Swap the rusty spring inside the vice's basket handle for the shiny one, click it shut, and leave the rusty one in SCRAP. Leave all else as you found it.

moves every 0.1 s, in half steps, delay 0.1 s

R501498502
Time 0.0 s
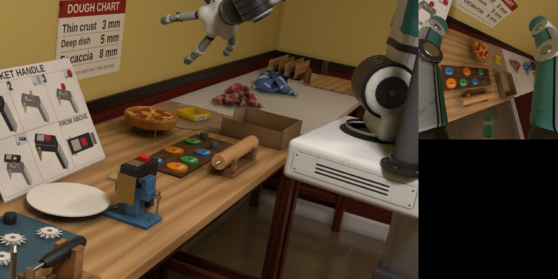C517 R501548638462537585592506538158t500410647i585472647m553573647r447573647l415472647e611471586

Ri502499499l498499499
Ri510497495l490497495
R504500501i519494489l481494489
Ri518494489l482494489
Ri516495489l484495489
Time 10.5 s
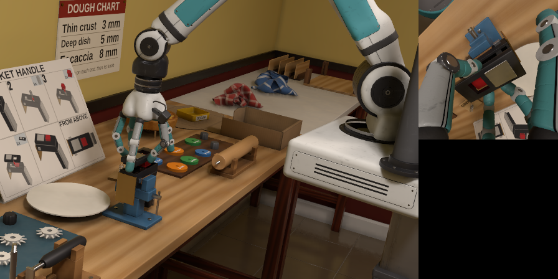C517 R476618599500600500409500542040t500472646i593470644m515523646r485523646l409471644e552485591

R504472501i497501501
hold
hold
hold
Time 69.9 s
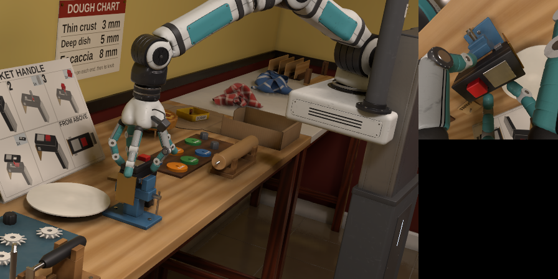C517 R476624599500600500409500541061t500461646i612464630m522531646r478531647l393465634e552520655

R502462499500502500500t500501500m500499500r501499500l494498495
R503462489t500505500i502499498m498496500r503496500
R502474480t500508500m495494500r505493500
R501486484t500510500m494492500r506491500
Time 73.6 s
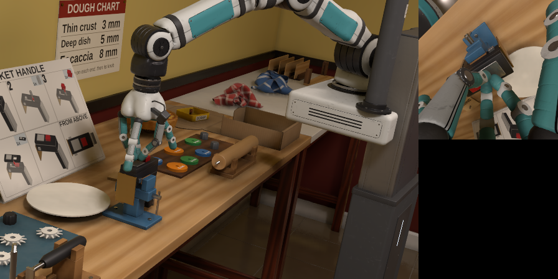C517 R476615595498600499409499542014t500484649i603466637m509511650r491512652l397467637e555515655

R518450518482500524500t500440496i509497493m537552496r461555493l491497493
R519458518479500527500t500463491m524533491r478531490
R519462518479500527500r487518492
R519468518479500527500r493509495
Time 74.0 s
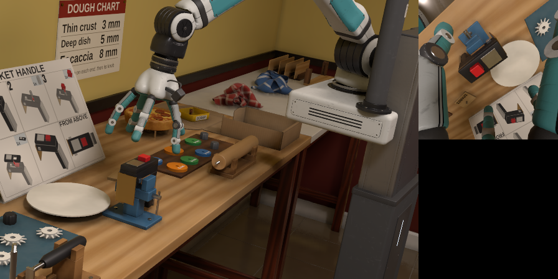C517 R479605599481597486410489543156t500411648i612464630m550569649r451568651l388463630e566497664

R519470518479500527500t500499499
R519470518481500528500t500502499r497503497
R518470516482500526500t500502500r498502498
R515476513485500521500r498502498
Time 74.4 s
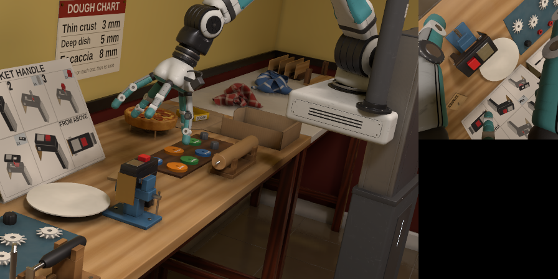C517 R482598602462588472414477546158t500409646i611464631m553573647r447573648l387463629e576486672

R510484509489500515500r497504497
R505492506t500501500r497504497
Rr497504497
R502498501r497504497
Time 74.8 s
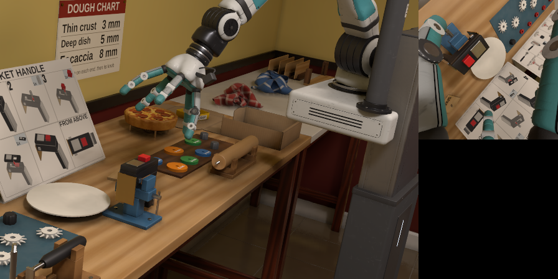C517 R483595603454582466416473547158t500410647i611464631m553573647r448571649l387463629e579484674

Rr497504497
Rr497504496
hold
R501498502r499501498
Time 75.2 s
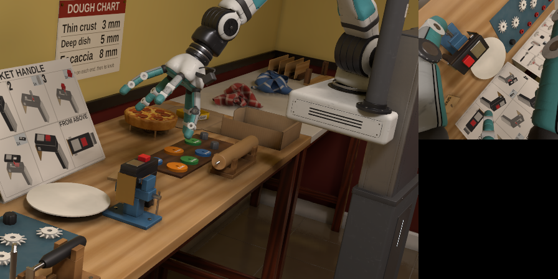C517 R483595603454582466416473547158t500410646i611464631m553573647r448572649l387463629e579484674

Rr500500499
hold
hold
hold
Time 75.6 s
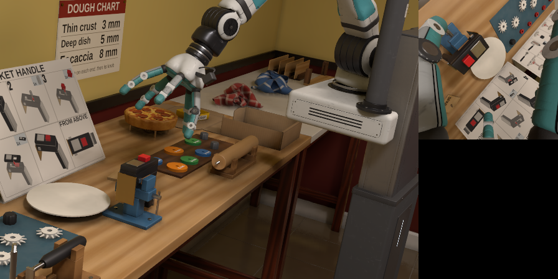C517 R483595603454582466416473547158t500410646i611464631m553573647r447573647l387463629e579484674

hold
hold
hold
hold
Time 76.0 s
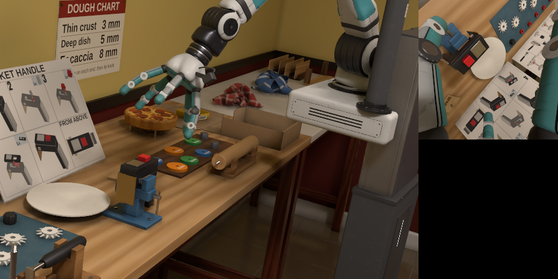C517 R483595603454582466416473547158t500410646i611464631m553573647r447573647l387463629e579484674

hold
hold
hold
hold
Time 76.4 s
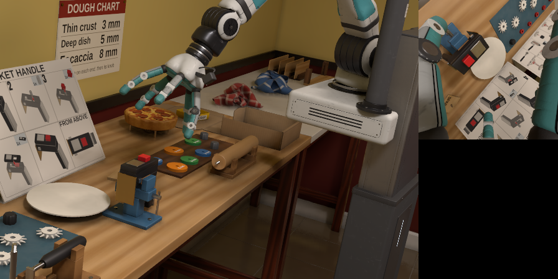C517 R483595603454582466416473547158t500410646i611464631m553573647r447573647l387463629e579484674

done
